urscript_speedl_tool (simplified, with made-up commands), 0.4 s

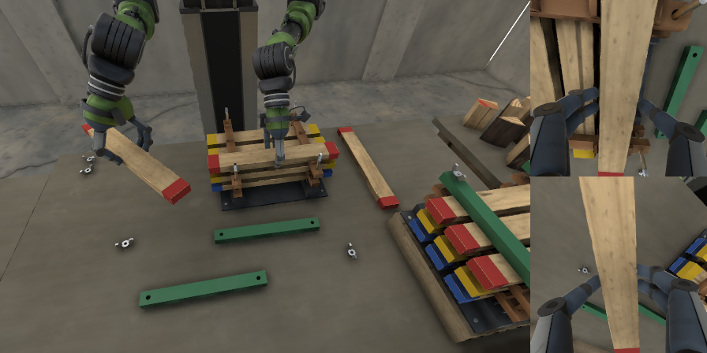R -305 427 444, 0 100 1, 63 -1 77, 44, tips 0 -31 145, 12 30 146, -12 30 146. L 38 496 517, 0 100 0, 19 1 -98, 55, tips 0 36 145, 12 -35 146, -12 -35 147. Base. Camera 629, 2 75 66, 100 -3 0

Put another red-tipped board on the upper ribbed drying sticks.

right: speedl(in_tool([-0.018, 0.054, -0.013, 0.00, 0.00, -0.15]), a=5)
right: rq_move(196)
right: set_thumb([0.000, 0.000, 0.000])
right: set_index([0.000, 0.000, 0.000])
right: set_middle([0.000, 0.000, 0.000])
left: speedl(in_tool([0.024, -0.002, -0.062, -0.01, 0.00, -0.12]), a=5)
left: rq_move(142)
left: set_thumb([0.000, 0.000, 0.000])
left: set_index([0.000, 0.000, 0.000])
left: set_middle([0.000, 0.000, 0.000])
set_base([0.000, 0.000, 0.000])
